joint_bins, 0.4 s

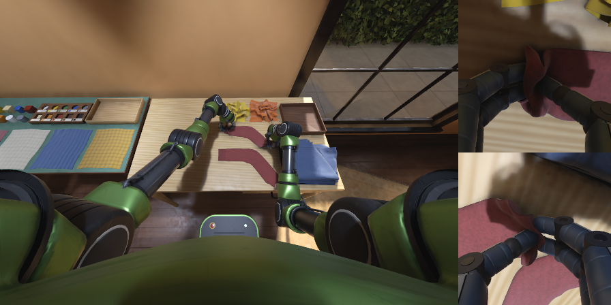R joints 7 7 100 21 -72 148, 563 -240 849, 0 0 -100, -91 -42 0, 0, tips 0 -5 140, 12 7 144, -12 7 144. L joints -13 48 29 39 -71 91, 699 14 816, 2 3 -100, 0 -100 -3, 5, tips 0 10 141, 12 -12 143, -12 -12 143. Torso joints 638. Base. Head 0 62. Camera 99 -1 1625, 47 0 -88, 0 -100 0

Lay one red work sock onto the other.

128 128 128 128 128 128 0 128 128 128 128 128 128 128 128 128 127 130 124 126 129 129 58 128 132 130 128 126 129 128 126 129 128 128 128 128 128 128
